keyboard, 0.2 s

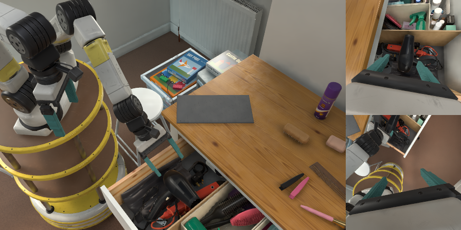R -305 661 559, 0 100 0, -10 0 -100, 110. L -38 991 602, 48 83 -28, -79 26 -56, 91. Camera 1203, -2 77 64, 100 2 0

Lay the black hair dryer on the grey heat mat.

R> a1 s3 L> d7 f32 s18 k1 e3 l1
